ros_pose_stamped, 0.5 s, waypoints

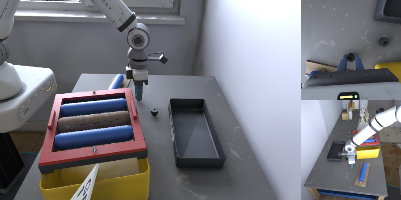R 574 72 27, -1 0 -100, 36 -93 0, 23. Camera 713 -589 482, -11 81 -58, 99 16 3
pose: {position: {x: 0.5741, y: 0.0724, z: 0.0275}, orientation: {x: 0.983, y: 0.184, z: -0.004, w: 0.000}}
gripper: {position: 0.0227}

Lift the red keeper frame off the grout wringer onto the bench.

pose: {position: {x: 0.5741, y: 0.0729, z: 0.0316}, orientation: {x: 0.983, y: 0.184, z: -0.003, w: 0.001}}
gripper: {position: 0.0397}
